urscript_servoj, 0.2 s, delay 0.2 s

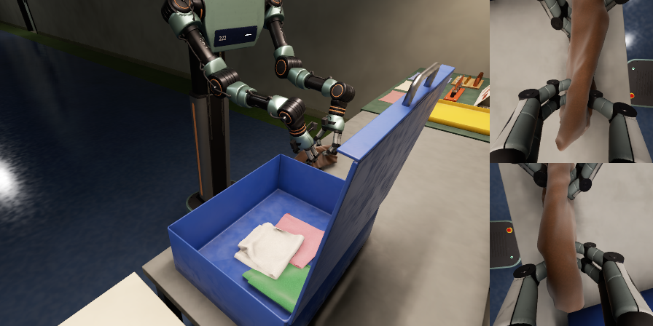R joints 35 -10 56 14 -82 4, 619 -57 890, 11 38 -92, 99 -2 11, 0, tips 0 -10 142, 12 7 145, -12 2 142. L joints 35 -11 55 13 -82 5, 619 46 891, 11 -39 -91, -99 -2 -11, 8, tips 0 20 143, 12 -6 144, -12 -4 143. Torso joints 823. Base. Camera 1163 -826 1458, -64 55 -54, 65 76 0
servoj([0.6072, -0.1752, 0.9781, 0.2403, -1.4392, 0.0779]) # right
rq_move(255) # right
set_thumb([0.000, -0.010, 0.142]) # right
set_index([0.012, 0.007, 0.145]) # right
set_middle([-0.012, 0.002, 0.142]) # right
servoj([0.6111, -0.1919, 0.9673, 0.2340, -1.4283, 0.0801]) # left
rq_move(240) # left
set_thumb([0.000, 0.020, 0.143]) # left
set_index([0.012, -0.006, 0.144]) # left
set_middle([-0.012, -0.004, 0.143]) # left
set_torso([0.823])
set_base([0.000, 0.000, 0.0000])

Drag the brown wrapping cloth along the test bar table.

servoj([0.6451, -0.1781, 1.0463, 0.2397, -1.5411, 0.1082]) # right
set_thumb([0.000, 0.008, 0.133]) # right
set_index([0.012, -0.009, 0.137]) # right
set_middle([-0.012, -0.010, 0.137]) # right
servoj([0.6477, -0.1982, 1.0407, 0.2291, -1.5337, 0.1143]) # left
rq_move(255) # left
set_thumb([0.000, 0.006, 0.138]) # left
set_index([0.012, 0.006, 0.139]) # left
set_middle([-0.012, 0.005, 0.140]) # left
set_base([0.000, 0.000, 0.0003])
